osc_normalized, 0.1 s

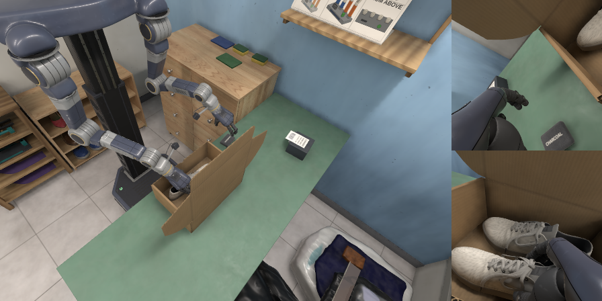R 474 2 811, 0 43 -90, 100 -1 -1, 33, tips 15 23 124, 21 74 125, 4 68 126, -13 70 121, -27 88 110. L 419 307 901, -4 27 -96, -99 -14 0, 92, tips 15 7 124, 23 -99 125, 6 -101 125, -10 -40 66, -21 -39 60. Base. Camera 893 -340 1769, -35 50 -79, 75 66 8

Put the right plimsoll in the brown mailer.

[0.000, 0.000, 0.003, 0.000, 0.000, 0.000, 0.24, 0.000, -0.010, 0.001, 0.000, 0.007, 0.000, 0.000, 0.007, 0.000, 0.000, 0.014, 0.000, 0.000, 0.006, -0.006, 0.000, 0.000, 0.000, 0.000, 0.000, 0.000, -0.69, 0.000, 0.000, 0.000, 0.000, 0.014, -0.003, 0.000, -0.012, 0.000, 0.000, 0.000, 0.000, 0.000, 0.000, 0.000, 0.000, 0.000, 0.000]
